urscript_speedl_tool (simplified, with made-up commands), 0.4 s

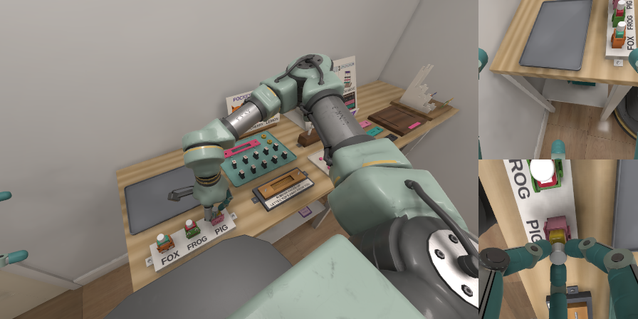R -72 487 270, 0 100 0, 15 0 99, 18, tips 0 -16 146, 14 8 147, -15 9 146. L -459 366 140, 52 57 64, 84 -21 -50, 142, tips 0 82 147, 71 -41 147, -71 -41 147. Base. Camera 579, 0 72 70, 100 0 0

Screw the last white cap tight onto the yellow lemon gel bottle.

right: speedl(in_tool([-0.001, 0.000, 0.005, 0.00, 0.00, 1.76]), a=5)
right: rq_move(255)
right: set_thumb([0.000, 0.011, -0.005])
right: set_index([-0.016, -0.007, -0.009])
right: set_middle([0.013, -0.008, -0.006])
left: speedl(in_tool([0.000, 0.000, 0.000, 0.00, 0.00, 0.00]), a=5)
left: rq_move(0)
left: set_thumb([0.000, 0.000, 0.000])
left: set_index([0.000, 0.000, 0.000])
left: set_middle([0.000, 0.000, 0.000])
set_base([0.000, 0.000, 0.000])
